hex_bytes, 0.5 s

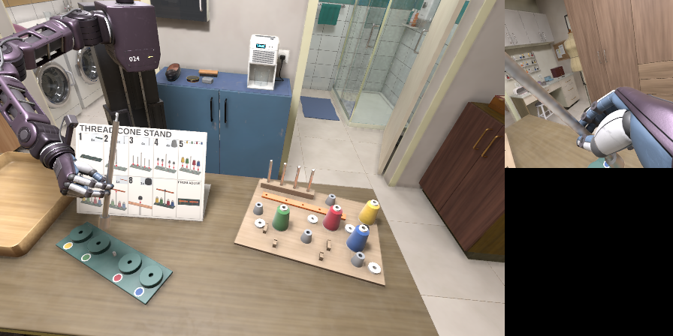R -293 412 433, 85 52 4, 14 -16 -98, 5, tips 11 29 104, 21 45 105, 6 49 106, -9 36 47, -19 36 43. Base. Camera 1516, 5 61 79, 100 -7 0

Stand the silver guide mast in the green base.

81280382A800800800FFF80C8087F780580F80B80080080080080080080080080075A721830
